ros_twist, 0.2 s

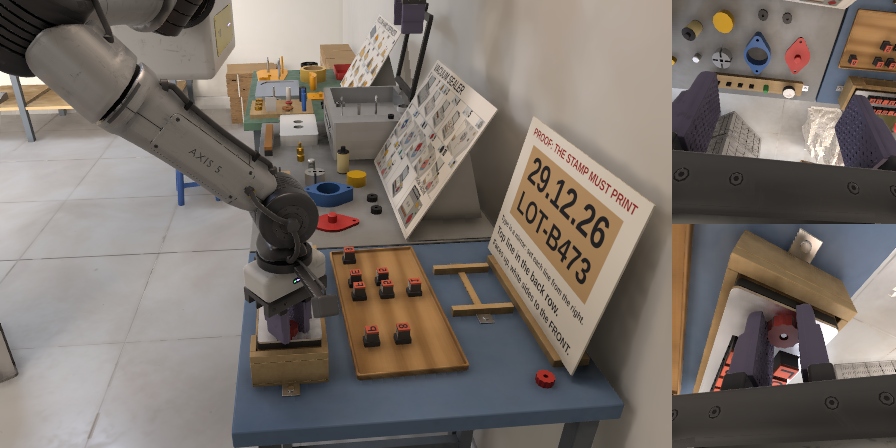R 228 -561 81, 0 0 -100, -76 -65 0, 22. L 444 -63 392, 0 0 -100, 0 -100 0, 94. Base. Camera 274 -1141 546, 3 88 -48, 100 -3 0

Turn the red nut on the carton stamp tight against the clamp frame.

right_twist: {linear: {x: 0.001, y: -0.003, z: -0.001}, angular: {x: 0.00, y: 0.00, z: -2.08}}
right_gripper: {position: 0.000}
left_twist: {linear: {x: 0.000, y: 0.000, z: 0.000}, angular: {x: 0.00, y: 0.00, z: 0.00}}
left_gripper: {position: 0.094}
cmd_vel: {linear: {x: 0.000, y: 0.000}, angular: {z: 0.00}}
